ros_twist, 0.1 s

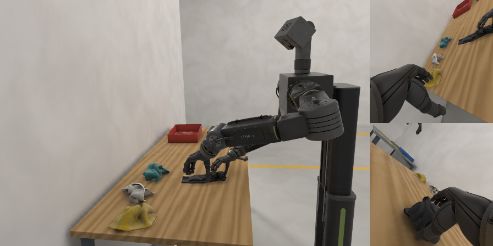R 437 -200 40, 37 35 -86, 63 59 50, 74, tips 13 -4 104, 17 82 105, 3 83 105, -10 83 102, -23 83 88. L 459 354 272, 7 -5 -100, -82 57 -8, 66, tips 12 0 104, 18 -78 105, 4 -79 105, -11 -79 102, -23 -80 90. Base. Camera 302 1256 676, 21 -95 -22, -98 -20 -6

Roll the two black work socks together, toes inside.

right_twist: {linear: {x: 0.005, y: 0.000, z: -0.002}, angular: {x: 0.00, y: 0.00, z: 0.00}}
right_gripper: {position: 0.074}
right_thumb: {thumb_x: 0.000, thumb_y: 0.000, thumb_z: 0.000}
right_index: {index_x: 0.000, index_y: 0.000, index_z: 0.000}
right_middle: {middle_x: 0.000, middle_y: 0.000, middle_z: 0.000}
right_ring: {ring_x: 0.000, ring_y: 0.000, ring_z: 0.000}
right_little: {little_x: 0.000, little_y: 0.000, little_z: 0.000}
left_twist: {linear: {x: 0.000, y: 0.000, z: 0.000}, angular: {x: 0.00, y: 0.00, z: 0.00}}
left_gripper: {position: 0.066}
left_thumb: {thumb_x: 0.000, thumb_y: 0.000, thumb_z: 0.000}
left_index: {index_x: 0.000, index_y: 0.000, index_z: 0.000}
left_middle: {middle_x: 0.000, middle_y: 0.000, middle_z: 0.000}
left_ring: {ring_x: 0.000, ring_y: 0.000, ring_z: 0.000}
left_little: {little_x: 0.000, little_y: 0.000, little_z: 0.000}
cmd_vel: {linear: {x: 0.000, y: 0.000}, angular: {z: 0.00}}
